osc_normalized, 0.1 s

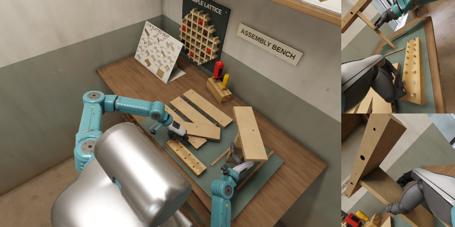R 571 -86 183, 77 64 0, 64 -77 0, 59, tips 15 9 124, 24 83 125, 7 83 125. L 451 186 74, 0 0 -100, -52 86 0, 7, tips 18 -31 106, 18 -63 108, 6 -43 74. Base. Camera 18 -170 959, 47 44 -77, 68 -73 0

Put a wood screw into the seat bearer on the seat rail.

[0.000, 0.000, 0.000, 0.000, 0.000, 0.000, 0.07, 0.000, 0.000, 0.000, 0.000, 0.000, 0.000, 0.000, 0.000, 0.000, 0.001, 0.001, -0.054, 0.000, 0.000, 0.000, 0.86, 0.000, 0.000, 0.000, 0.000, 0.000, 0.000, 0.000, 0.000, 0.000, 0.000, 0.000, 0.000]
